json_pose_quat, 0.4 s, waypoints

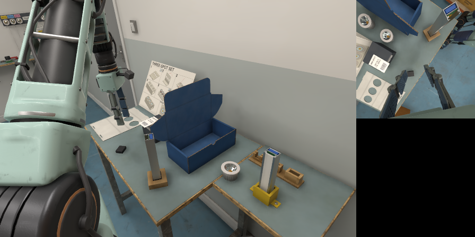R 275 515 217, 3 -4 -100, -62 -79 2, 56. Base. Camera 102 -219 602, 43 75 -51, 84 -54 -9
{"arm": {"position": [0.275, 0.515, 0.217], "rotation": [0.016, 0.945, -0.327, 0.020], "gripper": 0.056}, "base": [0.000, 0.000, 0.000]}

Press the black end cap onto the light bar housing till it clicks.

{"arm": {"position": [0.255, 0.603, 0.086], "rotation": [0.005, 0.915, -0.403, 0.002]}}
